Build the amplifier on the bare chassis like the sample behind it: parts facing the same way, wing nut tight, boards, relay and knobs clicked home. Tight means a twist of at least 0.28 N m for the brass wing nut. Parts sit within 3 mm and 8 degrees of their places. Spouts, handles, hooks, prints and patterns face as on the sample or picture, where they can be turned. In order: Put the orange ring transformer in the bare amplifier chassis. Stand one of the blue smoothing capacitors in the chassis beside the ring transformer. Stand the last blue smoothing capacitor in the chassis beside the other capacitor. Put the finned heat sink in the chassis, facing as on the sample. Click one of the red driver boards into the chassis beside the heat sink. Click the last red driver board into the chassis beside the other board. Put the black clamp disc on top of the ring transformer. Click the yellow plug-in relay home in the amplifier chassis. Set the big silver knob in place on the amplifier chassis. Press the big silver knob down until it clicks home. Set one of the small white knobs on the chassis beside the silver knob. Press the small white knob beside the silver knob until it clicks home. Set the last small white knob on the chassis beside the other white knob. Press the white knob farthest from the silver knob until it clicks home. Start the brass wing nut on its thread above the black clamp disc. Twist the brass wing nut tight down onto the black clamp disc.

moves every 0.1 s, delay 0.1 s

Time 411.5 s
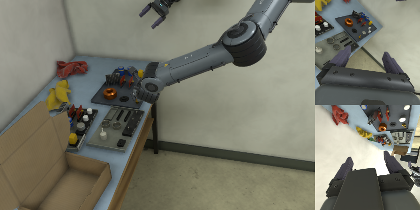C537 R480645643425553460564541436094e551578603 L482661498491552585592471527094e554582429

hold
B500501505
B500503516
B500506532
B500509546
B501511558
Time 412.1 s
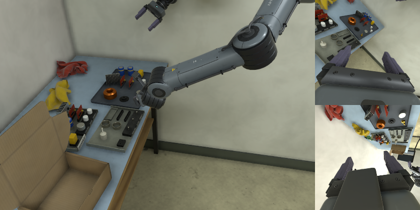C537 R471645628429553453570541441094e546578594 L486661484484552584589471535094e564582421

B501512566
B502513570
B502514569
B503513564
B503511556
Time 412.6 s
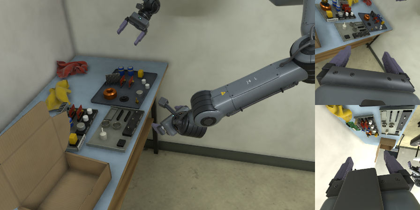C537 R455645584442553438581541459094e536578571 L503661447465552578579471555094e590582406

B503509545
B503506530
B502503515
hold
B500500501
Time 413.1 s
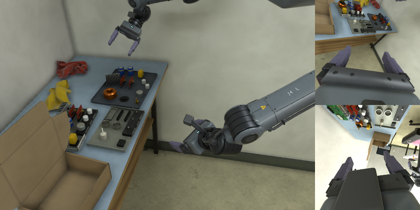C537 R450645559450553432586541470094e532578553 L515661429455552573571471564094e609582398

B500500502
B500501504
B500501506
B501501508
B501502510
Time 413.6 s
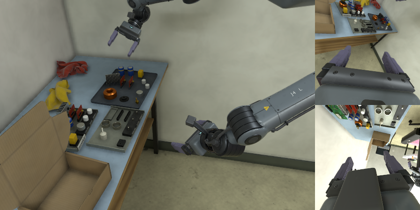C537 R450645556451553431586541471094e531578552 L516661428455552572570471565094e611582398

B501502511
B501502512
B501502512
B501503513
B502503515
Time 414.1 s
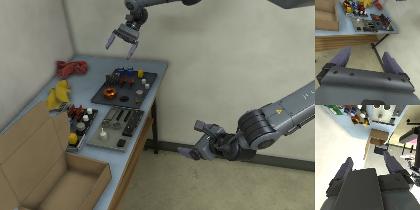C537 R449645548454553429587541474094e530578547 L520661422451552570567471568094e616582396

B502503516
B502503516
B502503516
B502503517
B502503517
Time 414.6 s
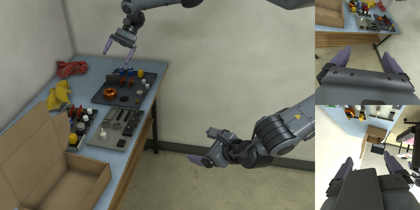C537 R448645534459553426589541480094e529578538 L528661413447552567563471572094e626582394

B502503517
B502503518
B501503518
B501503517
B502503516
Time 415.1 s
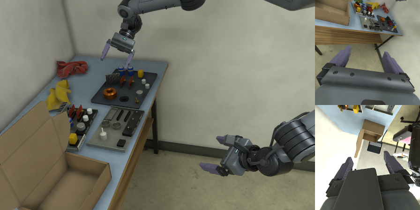C537 R448645521464553424590541486094e529578532 L535661406443552563558471576094e633582393

B502503516
B502503516
B502503515
B502503514
B501502513
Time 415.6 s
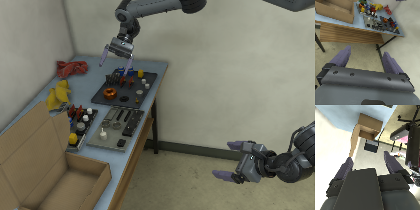C537 R448645509468553422591541491094e529578524 L542661399439552560553471579094e641582392

B501502512
B501502511
B501502509
B501501508
B501501507
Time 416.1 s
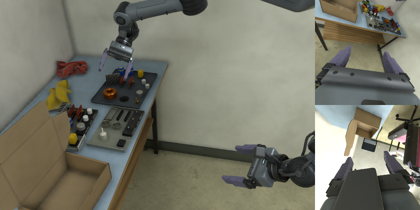C537 R449645501471553420591541495094e529578519 L548661395437552557550471582094e647582392

B501501505
B500501504
hold
hold
hold
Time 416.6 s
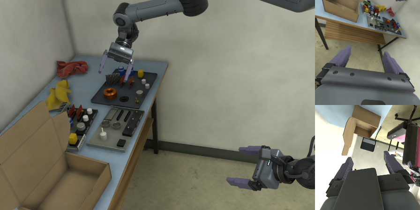C537 R450645498473553420591541496094e529578517 L550661393436552556549471582094e650582392

hold
hold
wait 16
Re493491502
Re487482503
Re485479504
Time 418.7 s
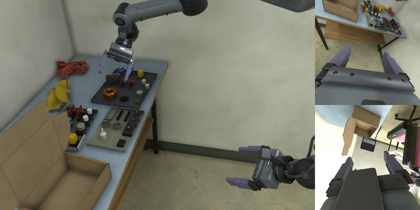C537 R450645498473553420591541496094e526574517 L550661393436552556549471582094e649582392

Re485480506
Re485479507
Re485479508
Re485478509
R500500501e485479511
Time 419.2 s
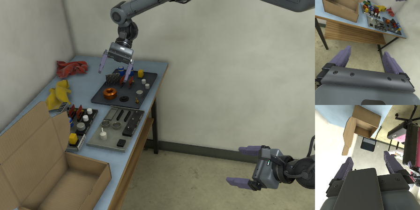C537 R450645498472553420591542496094e520565520 L550661394436552556549471582094e649582392

Re486481512
Re486481513
R501501503502498499500 L501500503
R502502508504496499500 L502500508
R505504514507493499500 L504500515
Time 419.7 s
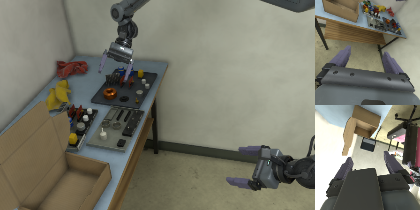C537 R450645498474554420591541498094e513556526 L550661394436552556549471582094e650582392

R507505519509491499500 L505500522
R507506524511489499500e493500510 L506500528
R508506526512488499500e491495512 L507500532
R507505527512488500500e491492512 L507500533
R507506527512487501500e493493510 L508500533
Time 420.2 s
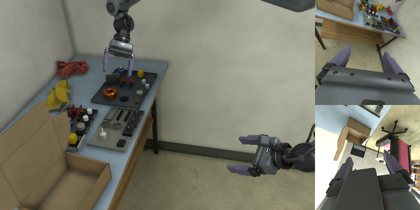C537 R453647509488568427590538521094e510556530 L553661407436552556549471582094e658581393

R507506527513487502500e494493508 L508500532
R507506527513488502500e497494503 L507500532
R507506527512488503500e497493503 L507500532
R507506527512488503500e499493501 L508500533
R505505527512488504500e499492500 L507499530
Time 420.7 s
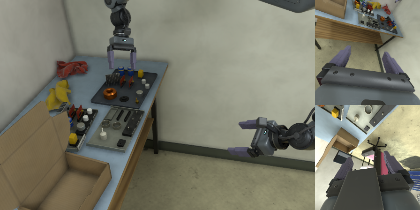C537 R458651524501583444580533550094e508552534 L557661425436552556549471582094e665580394

R506507528512487504500e501494498 L506500526
R506506528512488505500e502493495 L505500519
R505504527511488506500e504493493 L503500512
R505505527511488506500e505498491
R505505528511487507500
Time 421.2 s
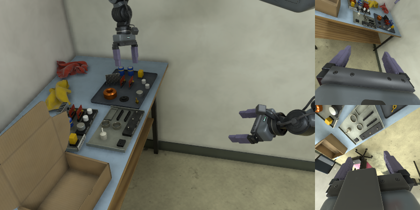C537 R461654541504594466561525575094e509548531 L560661437436552556549471582094e667580395

R505505527510487508500 L500500500
R504505527510488508500
R503505527510488508500
R503504526509488509500
R504504527508488510500
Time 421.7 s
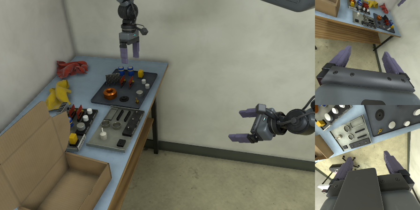C537 R464657554496598483541517590094e514551525 L560661437436552556549471582094e667580395

R504504527508488510500
R503504526508488510500
R502504526507488510500e505509496
R503504526506488511500
R503503526506488511500
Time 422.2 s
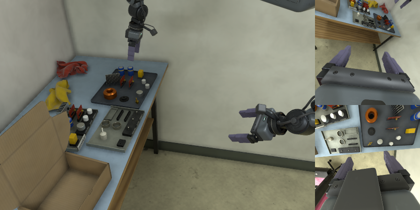C537 R465659569480598495516508598094e518557520 L560661437436552556549471582094e667580395

R503503523505488511500
R502502521504489510500
R502502516503492507500
R501501511502495505500
R500501505501498503500
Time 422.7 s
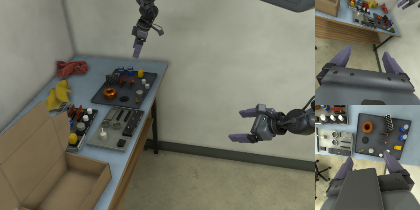C537 R467660581464593497494501600094e520564520 L560661437436552556549471582094e667580395

R500500502
hold
R500500500
hold
R500500501
R499500504500501501500
R497500509500503502500e501508501
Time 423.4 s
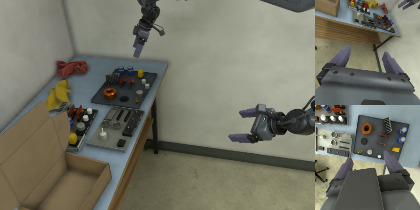C537 R467660582461592498493500600094e520565520 L560661437436552556549471582094e667580395

R497500514500505504500e503513502
R496499518500507505500e504516502
R494497521499508506500e505521503
R493496523499508507500e507526504
R493495523499507507500e510530505
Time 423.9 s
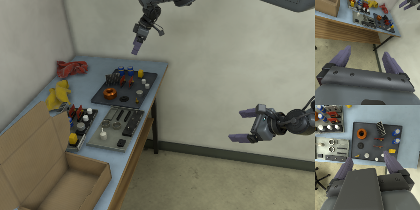C537 R465660591454589501503500600094e521572522 L560661437436552556549471582094e667580395

R493494521497507508500e512532506
R493492518495507509500e515534508
R493492515494506508500e517536509
R494492509493504507500e521537510
R496492502491502506500e524538512
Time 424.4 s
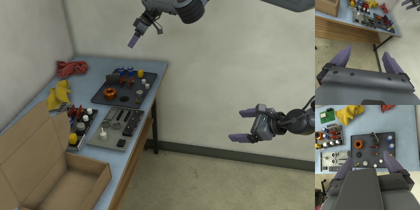C537 R461656601442582503516508598094e528590526 L560661437436552556549471582094e667580395

R498493496490500505500e527536514
R498493495491497503500e528536516
R498493495495493501500e527534520
R499494496500489499500e527531523
R500496495505486497500e527528526
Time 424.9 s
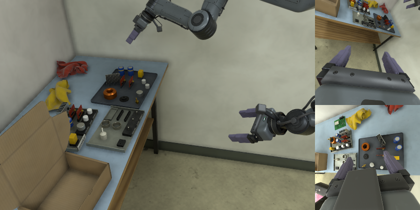C537 R460652600438577489511523597094e543611535 L560661437436552556549471582094e667580395

R502499492507485494500e528526528
R504503488508487493500
R506506487508491493500
R505505487507496493500e524515526
R504505488506499494500e522512524
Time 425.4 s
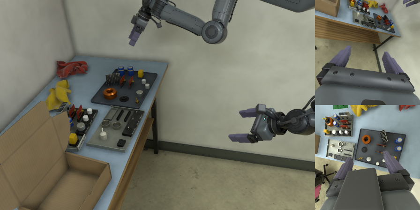C537 R461653595451586486490511599094e559625551 L560661437436552556549471582094e667580395

R505507488505501496500
R504507487504501498500
R505507486503501498500
R506508487502501498500
R507508488502501498500
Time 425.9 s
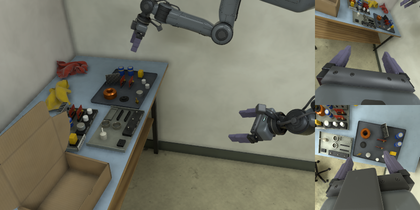C537 R464656588458591494491502600094e570631564 L560661437436552556549471582094e667580395

R507507490501501498500
R505506492501500499500
R503504494501500499500
R502503497
hold
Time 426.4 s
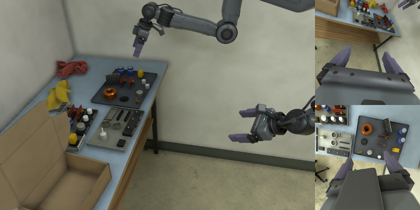C537 R467660583461592498493499600094e575632570 L560661437436552556549471582094e667580395

hold
R500499500
hold
R500500501
R501500502 B500500501
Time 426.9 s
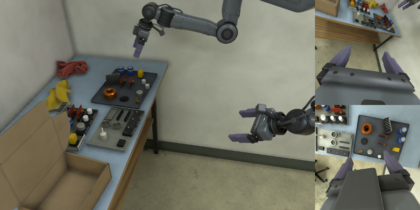C537 R467660582461592498492499600094e575632570 L560661437436552556549471582094e667580395

R502500505500501500500 B501500504
R503500508 B501501506
R503500510500502500500 B501501508
R505500513 B501501510
R506500516500503500500 B502502512
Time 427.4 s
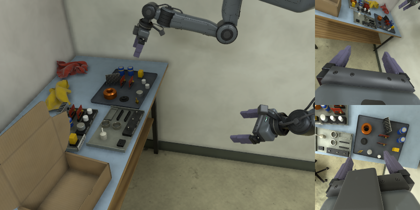C537 R467660583461592498493500600094e575632569 L562661436435552555548471583094e669580395

R506500518500503500500 B502502514
R507500520500503500500 B503502516
R508500522500504500500 B503502518
R509500523500504500500 B503502519
R510500525500504500500 B503502520
